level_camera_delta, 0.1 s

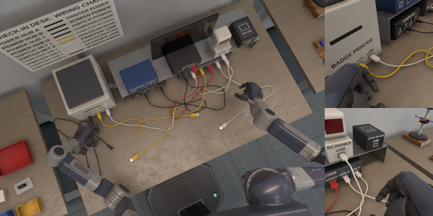R 355 1106 294, -40 88 25, 53 0 85, 13, tips 15 27 124, 15 67 125, 7 43 74, -10 40 66, -21 39 59. L -297 1195 92, 46 88 -11, -9 -7 -99, 11, tips 17 -28 107, 18 -65 108, 6 -44 74, -10 -40 66, -22 -40 59. Base. Camera 1996, 0 98 19, 100 0 0

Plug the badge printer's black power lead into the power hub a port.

R500500500500500500499t500500500i499500500m500500500l500500501 L507503492504537498499i500500500m500500500r500500500l500500499 B500500500
